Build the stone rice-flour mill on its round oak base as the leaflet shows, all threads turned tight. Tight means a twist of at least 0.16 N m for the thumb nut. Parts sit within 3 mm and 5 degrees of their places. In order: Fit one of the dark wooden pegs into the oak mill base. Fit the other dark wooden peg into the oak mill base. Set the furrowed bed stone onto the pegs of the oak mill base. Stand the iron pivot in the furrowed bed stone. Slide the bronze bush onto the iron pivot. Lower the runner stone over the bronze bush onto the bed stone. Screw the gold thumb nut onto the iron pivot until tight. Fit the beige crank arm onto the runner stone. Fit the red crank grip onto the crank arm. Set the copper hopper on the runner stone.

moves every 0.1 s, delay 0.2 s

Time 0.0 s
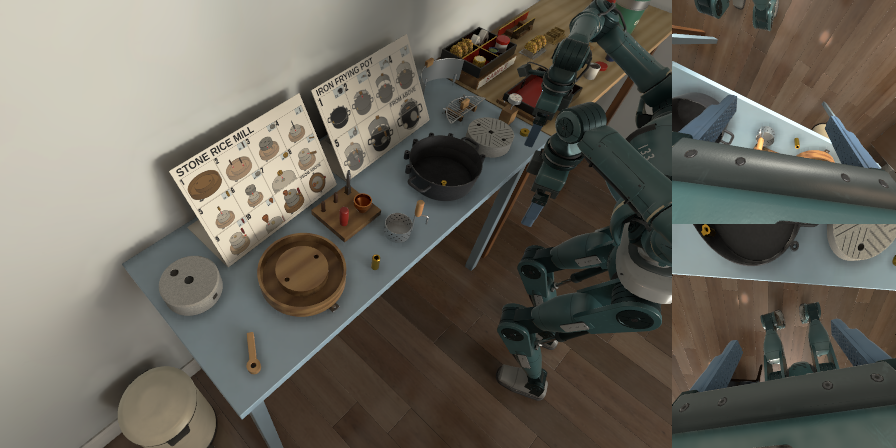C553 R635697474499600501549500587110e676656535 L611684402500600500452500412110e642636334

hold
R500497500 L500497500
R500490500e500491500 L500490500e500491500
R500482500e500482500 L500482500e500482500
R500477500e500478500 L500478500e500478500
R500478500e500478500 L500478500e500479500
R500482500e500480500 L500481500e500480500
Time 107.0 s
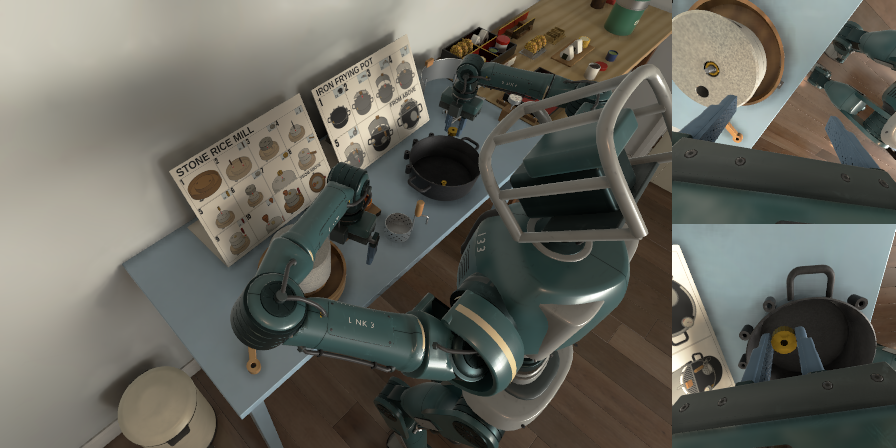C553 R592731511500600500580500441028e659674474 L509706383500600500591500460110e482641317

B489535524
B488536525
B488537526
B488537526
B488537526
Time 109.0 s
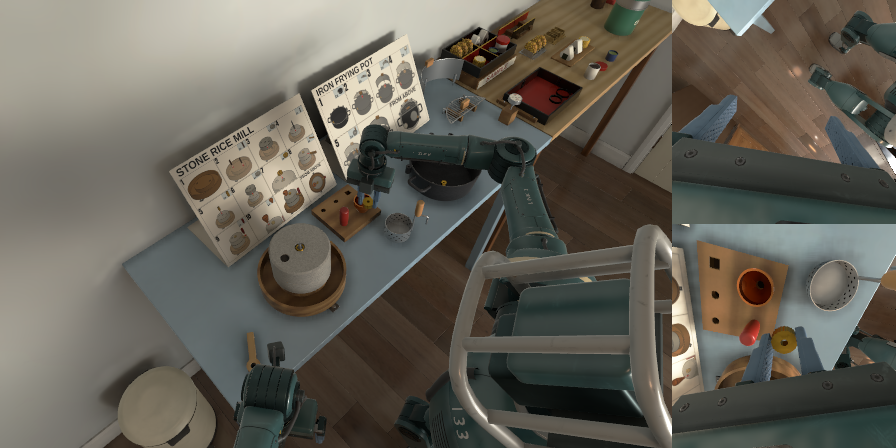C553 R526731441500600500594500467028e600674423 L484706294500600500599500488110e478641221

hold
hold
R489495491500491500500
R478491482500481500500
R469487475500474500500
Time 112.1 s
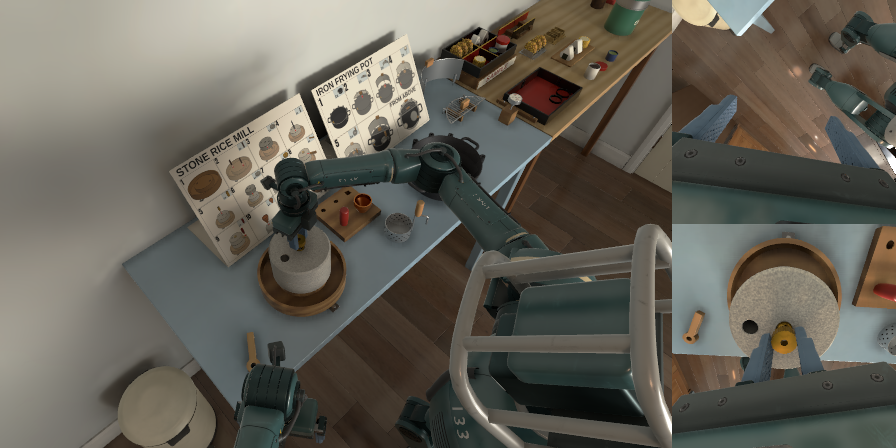C553 R483719401500600500549500587028e557670414 L484706294500600500599500488110e478641221

R500506500
R500506500
R500506500
R500505500
R500503500
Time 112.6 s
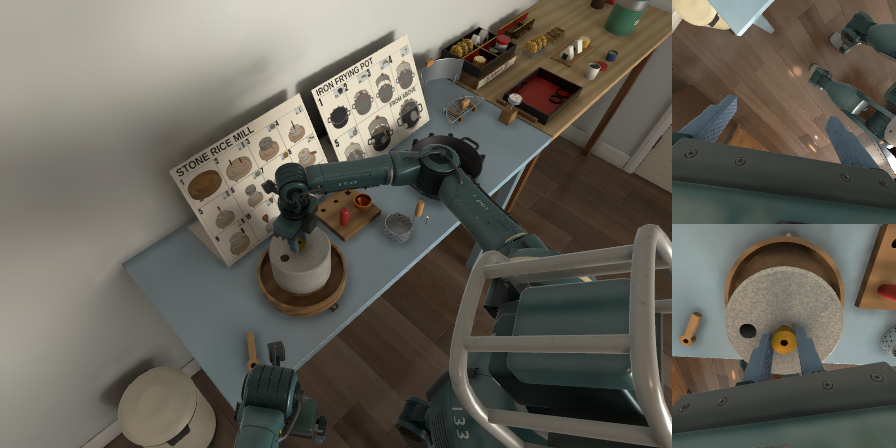C553 R483722401500600500549500587028e557671414 L484706294500600500599500488110e478641221

R500500500
hold
hold
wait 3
R500500500500504500505
R500500500500511500500
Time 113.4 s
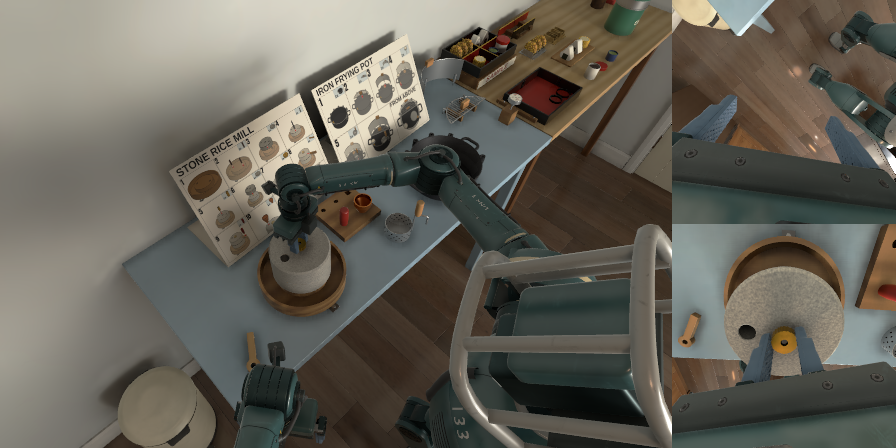C553 R483723401500600500549500587028e557672414 L484706294500600500599500488110e478641221

R501500500500529499500
R501500500500548499500
R501500500500556500500
R501500500500557500500
R501500500500558499500
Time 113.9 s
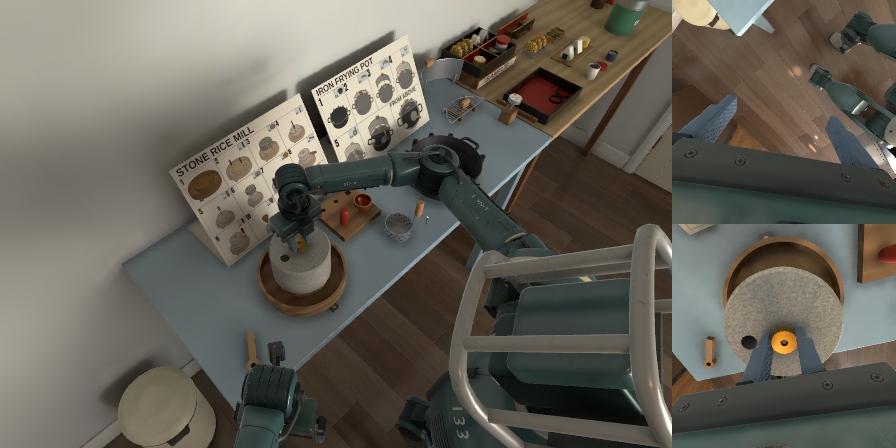C553 R483723401501600500581500559028e557672414 L484706294500600500599500488110e478640221

R501500499501558499500
R501500499501557499500
R501500499500558499500e501496500
R501500499500558500500
R500500499500558499500
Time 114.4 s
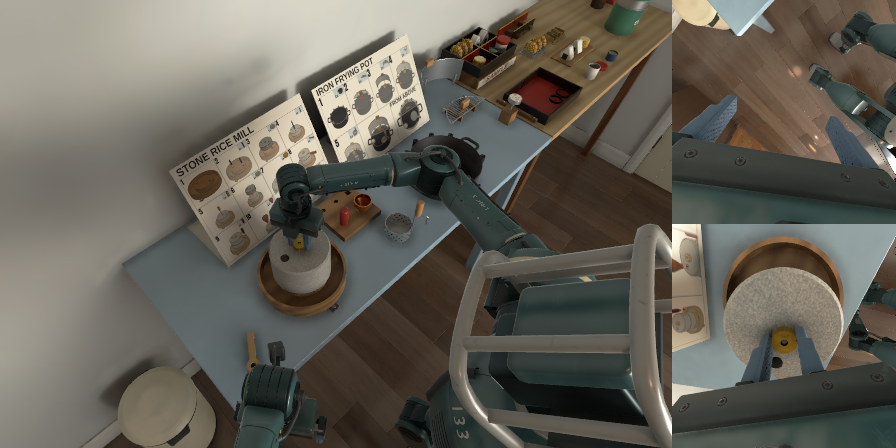C553 R484723401500600500590500457028e558672414 L484706294500600500599500488110e478640221

R500500499500558499500
R500500499500557499500
R500500499500558500500
R500500499500558500500
R499500499500557499500
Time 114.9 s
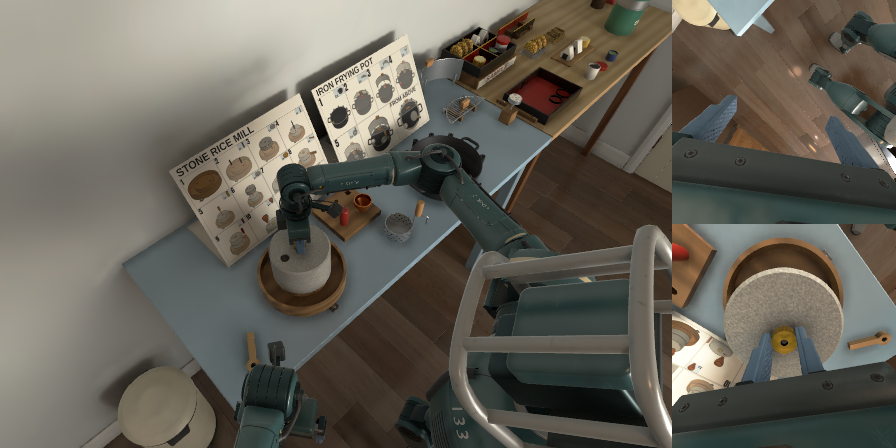C553 R484723401500600500504500400028e558671414 L484706294500600500599500488110e478641221

R499500499500558499500
R499500499501558500500
R499500499501558500500e501497500
R499500500500558500500
R499500500500558499500
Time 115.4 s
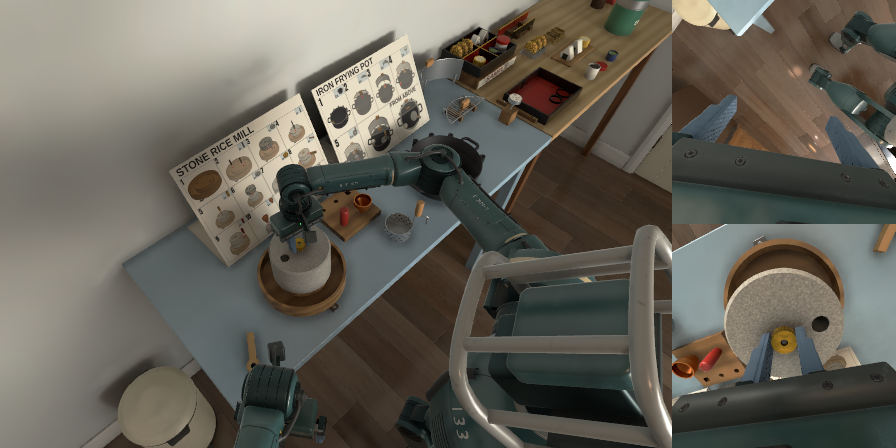C553 R484723401499600500414500450028e558672414 L484706294500600500599500488110e478641221

R500500500500558499500
R500500500501558500500
R500500500501558500500
R500500500500553499500e499496499
R500500500500534499500
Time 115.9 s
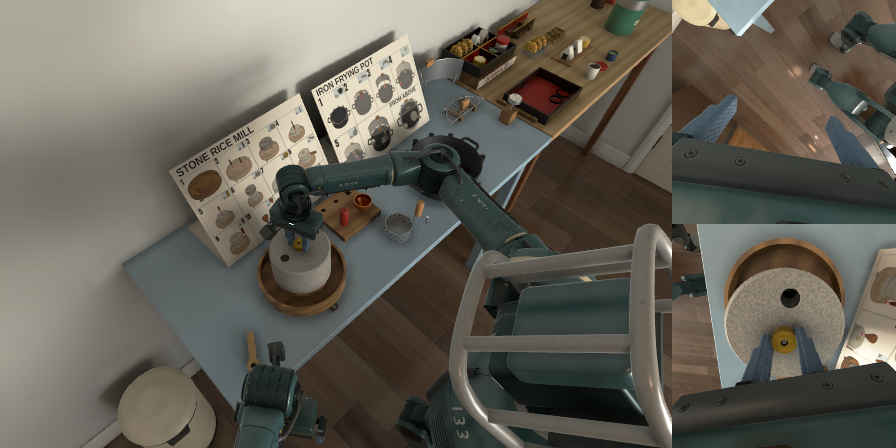C553 R483723401499600501415499553028e558671414 L484706294500600500599500488110e478640221

R500500500
hold
R500500500499500500500
hold
R500500500500500500513
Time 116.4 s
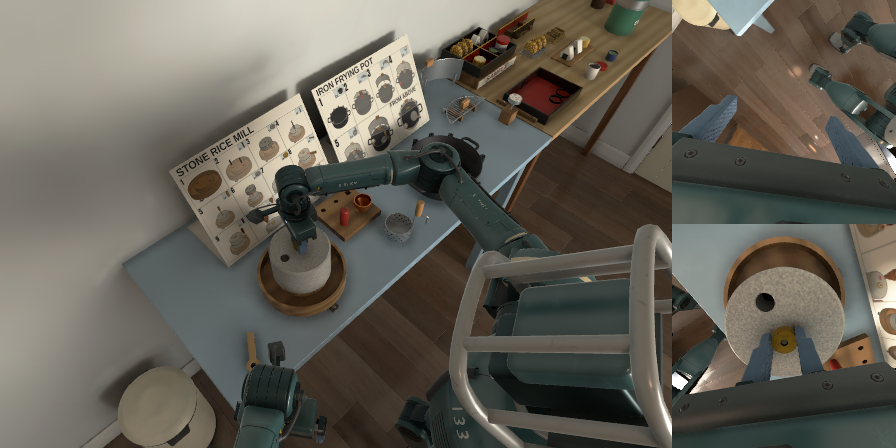C553 R483723401500600501452499588028e557670414 L484706294500600500599500488110e478641221

R500500500500496500500
R500500500500489500500
R500500500500471500500
R500500500499452500500
R500500500499443500500
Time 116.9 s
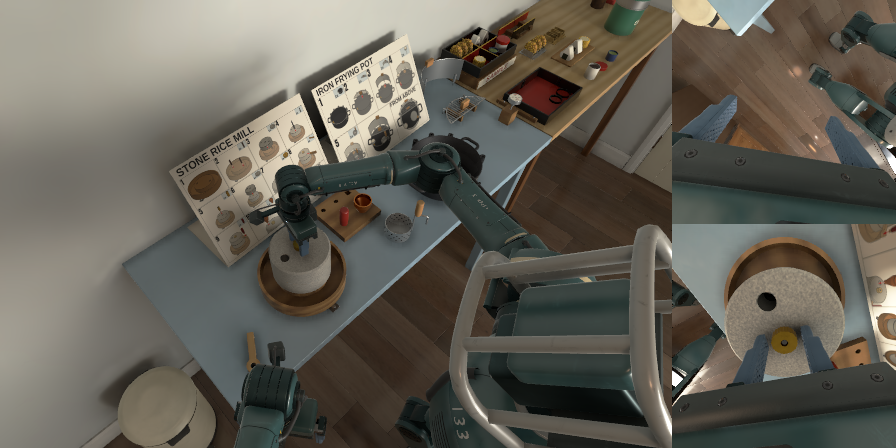C553 R483723401500600501446499584041e557670414 L484706294500600500599500488110e478641221

R500500500500442500500
R500500500500442501500
R500500500499441500500
R501500500500441500500
R500500499500442500500
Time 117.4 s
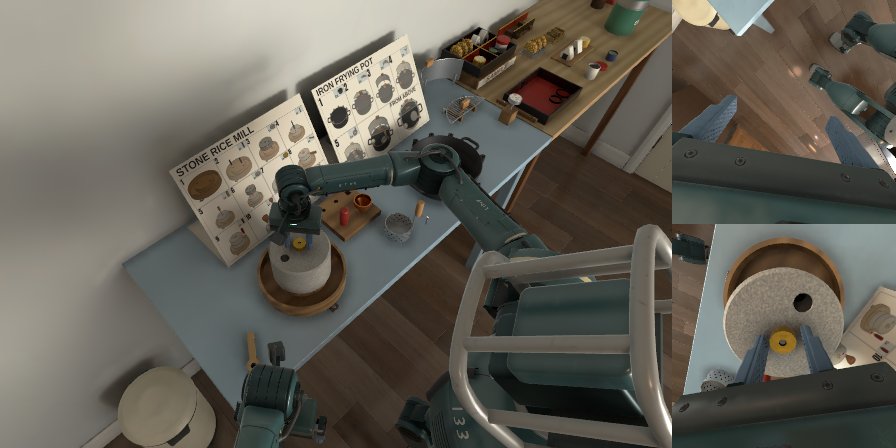C553 R483723401499600500400499500041e558671414 L484706294500600500599500488110e478641221

R500500500499442500500
R500500500499442500500e501497500
R500500500499442501500
R500500500500442501500
R500500500500441500500
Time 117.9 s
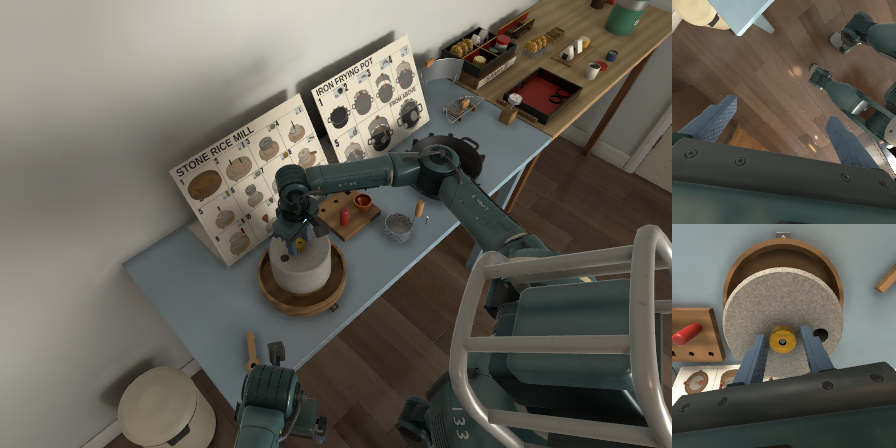C553 R483723401500600500455500411041e558671414 L484706294500600500599500488110e478641221

R500500500499442500500
R500500500499442500500
R501500500500442500500
R500500500500441501500
R500500500499442501500
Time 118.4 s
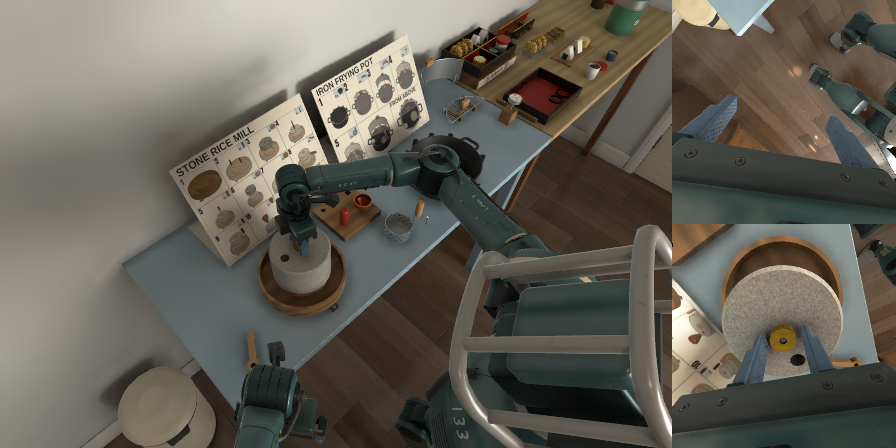C553 R483723401500600499558499419041e558672414 L484706294500600500599500488110e478641221

R500500500499443500500
R500500500500442500500
R500500500500442500500e498497499
R500500500500442500500
R500500500500441500500
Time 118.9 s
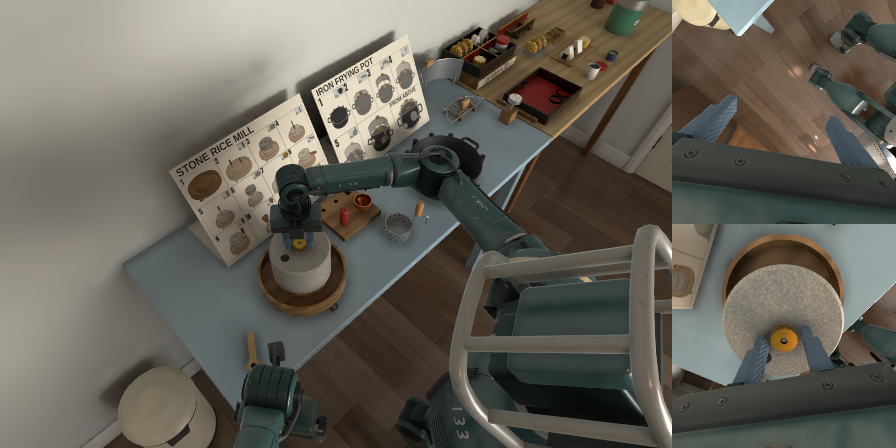C553 R483723401500600500599500515041e557673414 L484706294500600500599500488110e478641221

R500500500499441500500
R500500500499442500500
R500500500500446500500
R500500500500466500500
R500500500500487500500
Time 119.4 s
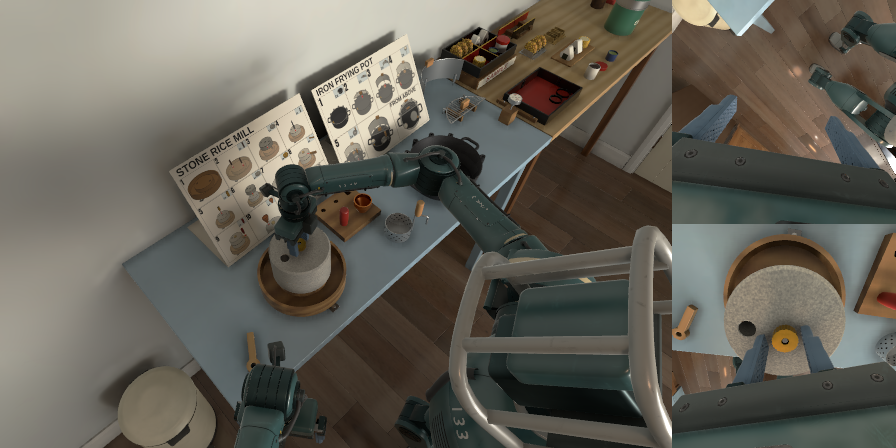C553 R483723401500600500532500595041e557672414 L484706294500600500599500488110e478641221

hold
hold
R500500500500504500495
R500500500500512500500
R500500500500530500495
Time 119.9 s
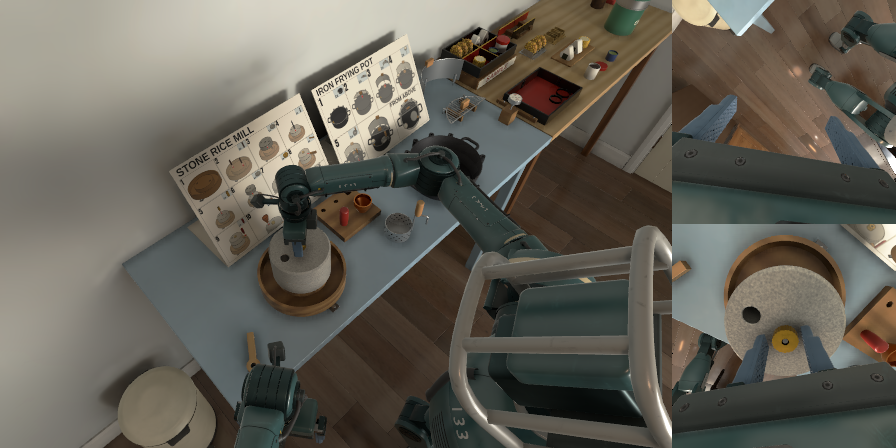C553 R484723401500600501502499600041e557672414 L484706294500600500599500488110e478641221

R500500500500548500495e500497500
R500500500500556500495
R500500500501558500495
R500500500500558500495
R500500499500559500500
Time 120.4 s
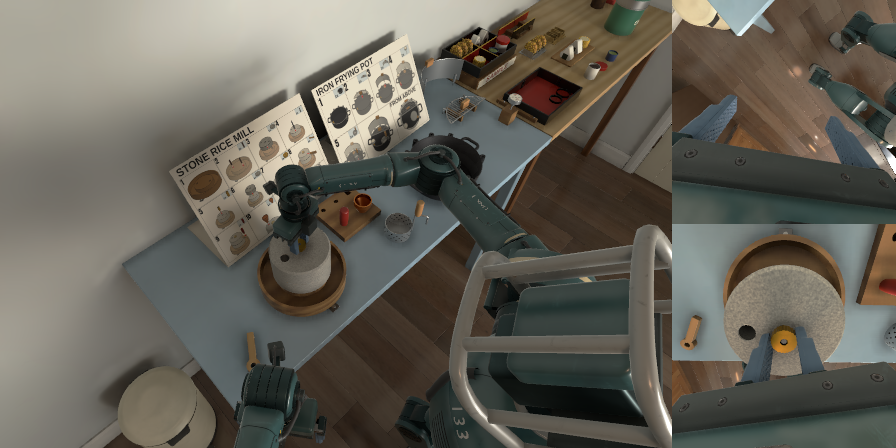C553 R484723401500600500562500579029e557672414 L484706294500600500599500488110e478641221

R500500499500559499495
R500500499500558499500
R501500499500558499500
R501500499500558499500e500498500
R500500499500559499500
